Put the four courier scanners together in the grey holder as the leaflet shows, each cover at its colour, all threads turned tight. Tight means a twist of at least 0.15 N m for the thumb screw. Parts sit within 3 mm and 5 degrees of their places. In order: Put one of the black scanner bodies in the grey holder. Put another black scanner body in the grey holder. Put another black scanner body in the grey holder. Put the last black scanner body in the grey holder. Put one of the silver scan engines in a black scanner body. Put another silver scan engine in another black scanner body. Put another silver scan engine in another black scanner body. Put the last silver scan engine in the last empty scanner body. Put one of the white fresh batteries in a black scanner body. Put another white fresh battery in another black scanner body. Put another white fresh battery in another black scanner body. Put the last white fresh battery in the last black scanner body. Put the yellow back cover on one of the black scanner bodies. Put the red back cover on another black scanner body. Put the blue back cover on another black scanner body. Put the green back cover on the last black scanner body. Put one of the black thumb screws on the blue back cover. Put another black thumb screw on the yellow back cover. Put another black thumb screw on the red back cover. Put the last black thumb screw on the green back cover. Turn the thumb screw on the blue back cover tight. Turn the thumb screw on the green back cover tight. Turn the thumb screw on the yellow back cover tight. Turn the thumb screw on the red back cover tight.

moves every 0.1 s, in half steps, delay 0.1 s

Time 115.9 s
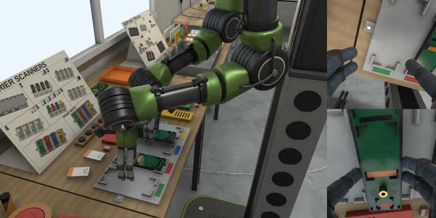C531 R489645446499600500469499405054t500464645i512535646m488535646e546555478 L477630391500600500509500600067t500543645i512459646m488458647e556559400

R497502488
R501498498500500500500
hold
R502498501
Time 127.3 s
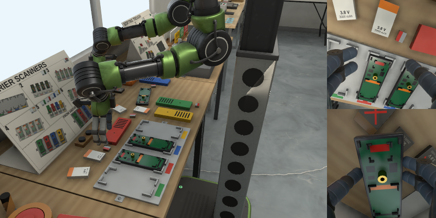C531 R425639543497600497544498410054t500465645i512536646m488536646e517556533 L453630428500600500509500600067t500543645i512459646m488458647e532559437

R548496428494602504500
R548498428492602503500
R548496428492604503500
R548498428489604504500
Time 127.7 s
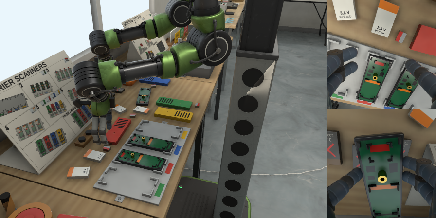C531 R433638530491600497481495402054t500465645i512536646m488536646e516555529 L453630428500600500509500600067t500543645i512459646m488458647e532559437

R550498428488604503500
R551500427486602502500
R552500427486602502500
R554502428485602499500
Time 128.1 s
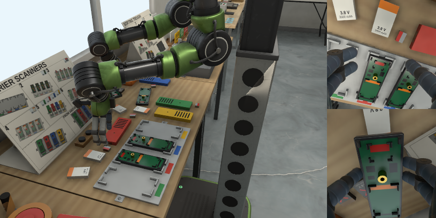C531 R443638515485599498420487441054t500465645i512536646m488536646e517556527 L453630428500600500509500600067t500543645i512459646m488458647e532559437

R558500430486602498500
R560498429487602496500
R564498431487600494500
R564498431486600491500
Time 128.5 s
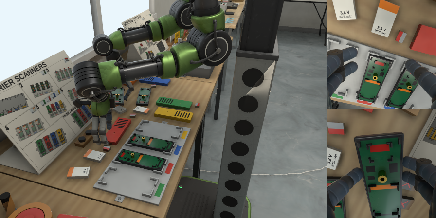C531 R451638504485599501401485493054t500465645i512536646m488536646e522557527 L453630428500600500509500600067t500543645i512459646m488458647e532559437

R566498432486602491500
R568500433488602492500
R569500433488602492500
R569502433490602493500
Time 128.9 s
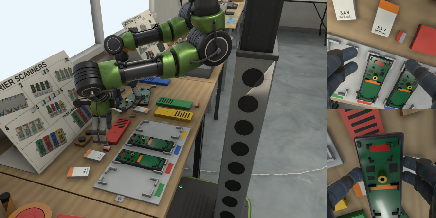C531 R464638491491600503421491561054t500465645i512536646m488536646e535560530 L453630428500600500509500600067t500543645i512459646m488458647e532559437

R568502433490602493500
R568508433490602493500
R569518435490602493500
R566526441492594494500
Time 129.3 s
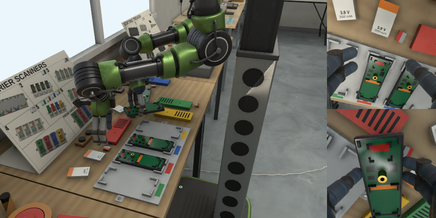C531 R476639479497600503473496596054t500465645i512536646m488536646e548561535 L453630428500600500509500600067t500543645i512459646m488458647e532559437

R560532449493584497500
R548530461494566499500
R539520474496548503500
R527510486496530503500
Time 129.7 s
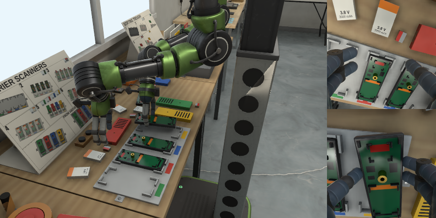C531 R486644471501600501518499598054t500465645i512536646m488536646e552561539 L453630428500600500509500600067t500543645i512459646m488458647e532559437

hold
hold
hold
hold
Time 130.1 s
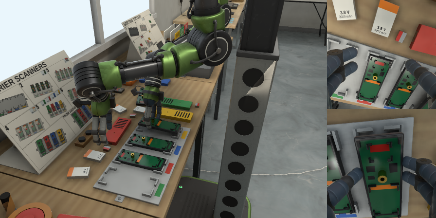C531 R489645469500600500531500595054t500465645i512536646m488536646e554561541 L453630428500600500509500600067t500543645i512459646m488458647e532559437

R500504500500502496500
R498510499499502488500
R498516499
R498518499499500493500
R500518500
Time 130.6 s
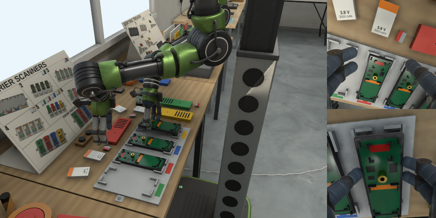C531 R489647469505600499532499595054t500465645i512536646m488536646e552561539 L453630428500600500509500600067t500543645i512459646m488458647e532559437

R500516500
R502510501
R502506501
hold
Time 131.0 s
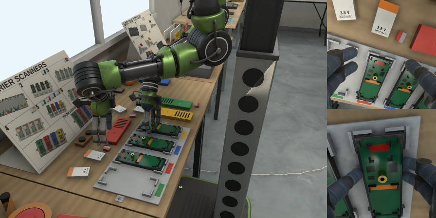C531 R488650469506600499531499595054t500465645i512536646m488536646e551561538 L453630428500600500509500600067t500543645i512459646m488458647e532559437

hold
Rt500506499i500495499m500495499 Lt500499500i500501500m500501500
Rt500502500i500498500m500498500
Rt500499500i500501500m500501500
Rt500498500i500502500m500502500
Rt500497500i500503500m500503500
Rt500496500i500505500m500504500
R502500501t500493500i500506500m500504500
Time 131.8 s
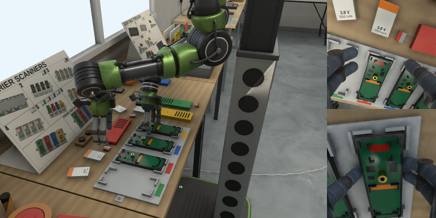C531 R488650469506600499531499595060t500462645i512538646m488539647e551561538 L453630428500600500509500600066t500542645i512459646m488459647e532559437

R502496501t500492500i500507501
R502484501t500493500i500506501
R503468504t500498500i500502500 L502500505500502500500
R515444520t500501500i500498500 L506500529500512500500
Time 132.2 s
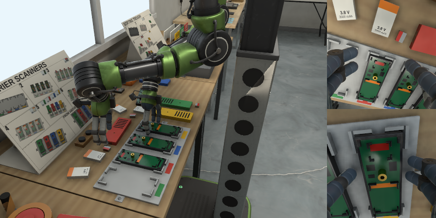C531 R488649469506600499532499595072t500455645i512545647m488542647e551561538 L453630428500600500509500600066t500542645i512459646m488459647e532559437

R529426541501500503500t500502500 L511502561498524499500
R549420565 L520506598500538500500
R561428585500500504500 L525508625501550498500
R570446595500500504500i500499500 L528512640503556499500
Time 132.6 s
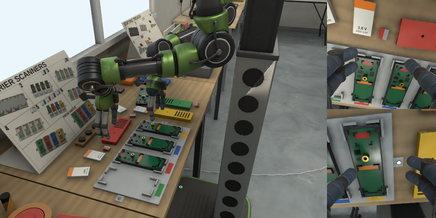C531 R495634479504600499531500595069t500456645i512543647m488542646e565559549 L455631443500600499530501595066t500542645i512459646m488459647e534559432

R572464599 L531516643503560499500
R571480598503500504500 L531520643504560500500
R569492597503500504500 L531522643504560500500
R561498585503500504500 L531522643506558501500
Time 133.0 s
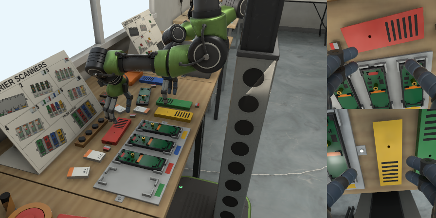C531 R507630495502600499531500595069t500456645i512542647m488542646e579553556 L460634466500600499559501580066t500542645i512459646m488459647e530559426

R551500569 L531522643504558500500
R534500545 L531522643504558500500
R518500527 L532522646504558500500
L532522646504556500500
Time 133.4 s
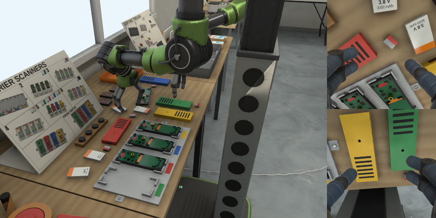C531 R515629506500600500531500595069t500456645i512542647m488542646e594546556 L466638492500600500584500554066t500542645i512459646m488459647e517561427

L532518646504556500500
L533514644504556502500
L534510643502556501500
L530508627502550501500
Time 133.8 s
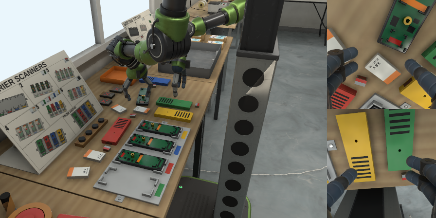C531 R515630507500600500531500595069t500456645i512542647m488542646e596545555 L472642518499600501598501521066t500542645i512459646m488459647e503560443

R503500499499500502500 L525504605500540500500
L516504572498528499500
L508502544499518497500
L504500520
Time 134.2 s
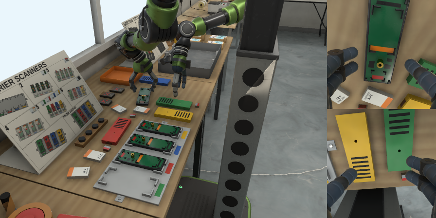C531 R516630508500600500531500595069t500456645i512542647m488542646e596545556 L476643536499600500600501497066t500542645i512459646m488459647e495553464

hold
L501498498500500500500
hold
hold
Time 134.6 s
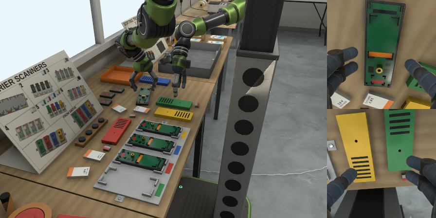C531 R516630507500600500531500595069t500456645i512542647m488542646e596545556 L476643538500600500600500495066t500542645i512459646m488459647e494551469

hold
hold
hold
L500500496
hold
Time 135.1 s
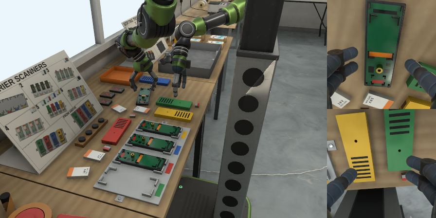C531 R516630508500600500531500595069t500456645i512542647m488542646e596545556 L476643538500600500600500495066t500542645i512459646m488459647e494551469

hold
hold
L502514496
L500530496500502500500
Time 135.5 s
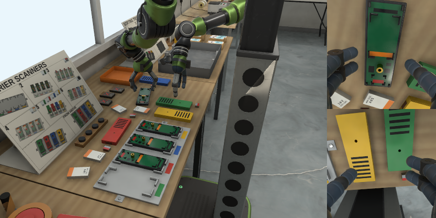C531 R516630508500600500531500595069t500456645i512542647m488542646e596545556 L476644538500600500600500495066t500542645i512459646m488459647e494551469

L499542497
L499544497
L501532498
L501518498
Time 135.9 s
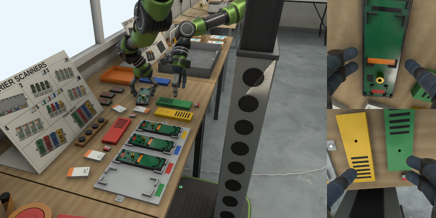C531 R516630508500600500531500595069t500456645i512542647m488542646e596545556 L476652537500600500600500494066t500542645i512459646m488459647e490547475

hold
hold
hold
Lt500496500i500504500m500504500
Lt500495500i500505500m500505500
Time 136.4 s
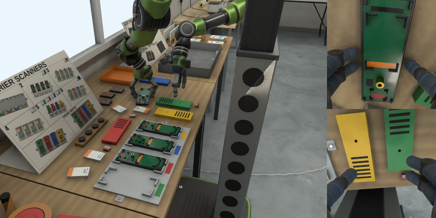C531 R516630508500600500531500595069t500456645i512542647m488542646e596545556 L476652537500600500600500494066t500542645i512459646m488459647e490546476

Lt500495500i500505500
Lt500496500i500504500m500505500
Lt500496500m500503500
Lt500493499i500505499m500505499
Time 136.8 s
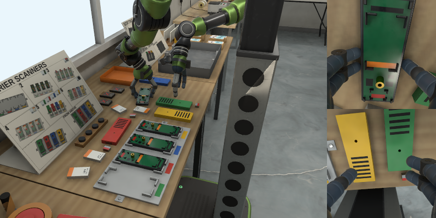C531 R516630508500600500531500595069t500456645i512542647m488542646e596545556 L476652537500600500600500494056t500537646i512464646m488464647e490546476

Lt500491498i500507499m500506499
L501498498
L501494498t500491498i500508499m500507499
L501476498t500492499
L501454498
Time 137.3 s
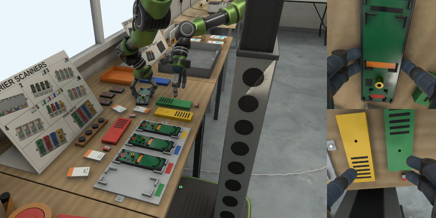C531 R516630508500600500531500595069t500456645i512542647m488542646e596545556 L476651537500600500600500494054t500535645i512464646m488464646e491547474

L502434496i500509499
L502428496
L502446496
hold
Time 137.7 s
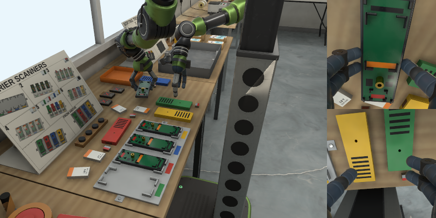C531 R516630507500600500531500595069t500456645i512542647m488542646e596545556 L476641537500600500600500494054t500536645i512465646m488465646e494551468

hold
hold
hold
hold
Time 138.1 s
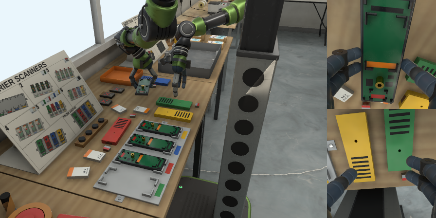C531 R516630508500600500531500595069t500456645i512542647m488542646e596545556 L476639537500600500600500494054t500536645i512465646m488465646e495552466

B497501500
B486503499
B471506499
B458509499
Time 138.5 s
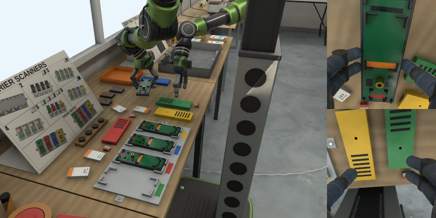C531 R518630506500600499532501595069t500456645i512542647m488542646e598545554 L479640536500600500600500494054t500536645i512465646m488465646e497552465

B449511498
B445511498
B445511498
B450511498
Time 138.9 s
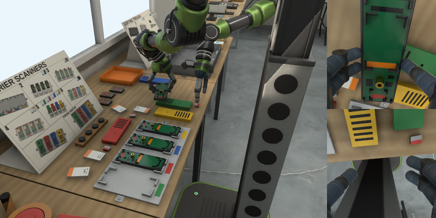C531 R543629492499600500532500595069t500456645i512542647m488542646e623545541 L503639522499600500600501493054t500536645i512465646m488465646e521552451

B460509498
B473506499
B488502500
hold
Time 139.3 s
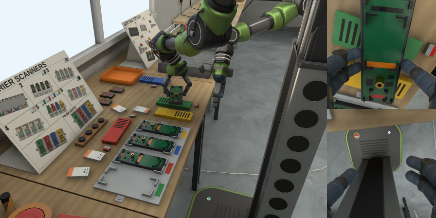C531 R554629485499600500532500595069t500456645i512542647m488542646e633545533 L514639516499600500600501493054t500536645i512465646m488465646e531552446

hold
hold
hold
hold
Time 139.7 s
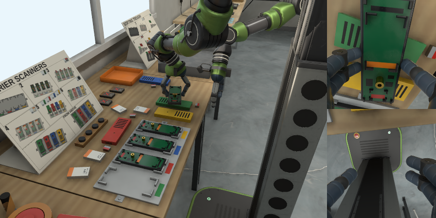C531 R552630487500600499532501595069t500456645i512542647m488542646e634545534 L513640517500600500600500493054t500536645i512465646m488465646e531552446

L478492485503516504500
L447492477505536507500
L420492459507552508500
L413496436506562510500
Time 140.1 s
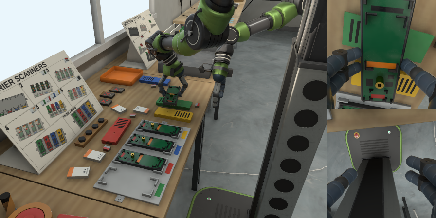C531 R553630486500600500532500595069t500456645i512542647m488542646e634545533 L506638513497600503597504475054t500536645i512465646m488465646e529552445

L413496418506566512500
L417496409505566513500
L422494403505564513500
L429496397503564512500
